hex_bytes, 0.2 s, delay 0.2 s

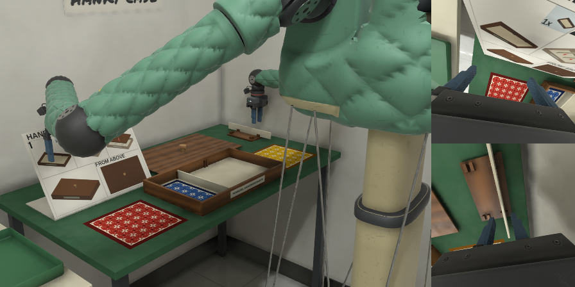R 198 638 2270, 0 100 0, 67 0 74, 34. L -485 517 1465, 0 100 0, 61 0 79, 110. Base. Camera 726, 0 32 95, 100 1 0

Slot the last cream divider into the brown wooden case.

8FA8068588027FD81CB137F98037F9800800800000800800800
